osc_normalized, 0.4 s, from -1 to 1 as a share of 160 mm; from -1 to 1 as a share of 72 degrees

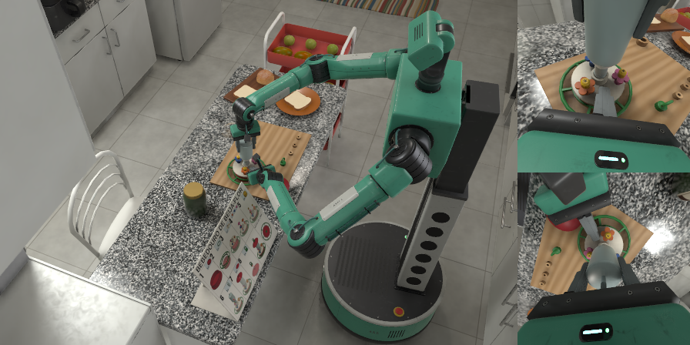R 673 -1 165, 1 -1 -100, 84 55 0, 53. L 637 22 62, 55 -63 -55, -75 -66 0, 0. Base. Camera 212 1365 1647, 19 -63 -75, -96 -27 -1

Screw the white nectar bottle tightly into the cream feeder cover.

[-0.001, 0.001, -0.061, 0.000, 0.000, 0.000, 0.21, 0.000, 0.000, 0.000, 0.000, 0.000, 0.000, 0.99, 0.000, 0.000, 0.000]
